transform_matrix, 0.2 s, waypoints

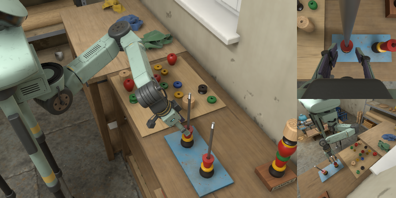R 620 -273 128, 50 -5 -86, -9 -100 0, 52. Base. Camera 217 -881 953, 30 67 -68, 89 -46 -6
matrix: 0.861 -0.086 0.501 0.620 -0.073 -0.996 -0.046 -0.273 0.503 0.003 -0.864 0.128; gripper: 0.052
base: 0.000 0.000 0.000

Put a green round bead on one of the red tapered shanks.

matrix: 0.861 -0.076 0.503 0.617 -0.066 -0.997 -0.037 -0.222 0.504 -0.002 -0.863 0.137; gripper: 0.056
